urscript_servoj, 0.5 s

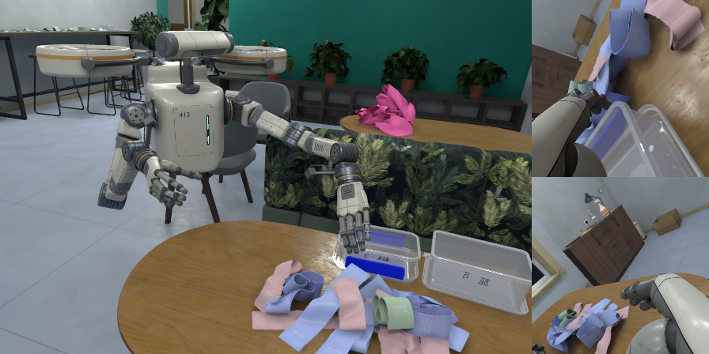R joints 12 22 -1 136 26 -64 84, 483 -117 189, 55 79 -28, 83 -56 6, 96, tips 15 -12 123, 21 106 124, 4 106 125, -13 107 122, -28 104 102. L joints 76 25 -51 38 64 -57 -48, 684 254 66, 27 29 -92, -73 69 0, 96, tips 14 29 111, 21 -123 111, 4 -126 110, -13 -129 107, -30 -123 86. Torso joints 268. Camera 1313 -322 566, -83 41 -39, 43 90 4
servoj([0.2075, 0.3808, -0.0246, 2.3792, 0.4491, -1.1184, 1.4675]) # right
rq_move(0) # right
set_thumb([0.015, -0.012, 0.123]) # right
set_index([0.021, 0.106, 0.124]) # right
set_middle([0.004, 0.106, 0.125]) # right
set_ring([-0.013, 0.107, 0.122]) # right
set_little([-0.028, 0.104, 0.102]) # right
servoj([1.3289, 0.4435, -0.8840, 0.6632, 1.1186, -0.9971, -0.8338]) # left
rq_move(0) # left
set_thumb([0.014, 0.029, 0.111]) # left
set_index([0.021, -0.123, 0.111]) # left
set_middle([0.004, -0.126, 0.110]) # left
set_ring([-0.013, -0.129, 0.107]) # left
set_little([-0.030, -0.123, 0.086]) # left
set_torso([0.268])

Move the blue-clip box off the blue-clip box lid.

servoj([0.2069, 0.3806, -0.0247, 2.3789, 0.4490, -1.1175, 1.4672]) # right
servoj([1.3223, 0.4434, -0.8842, 0.6633, 1.1189, -0.9914, -0.8354]) # left
set_thumb([0.015, 0.035, 0.108]) # left
set_index([0.021, -0.114, 0.119]) # left
set_middle([0.004, -0.116, 0.119]) # left
set_ring([-0.013, -0.116, 0.116]) # left
set_little([-0.028, -0.111, 0.097]) # left
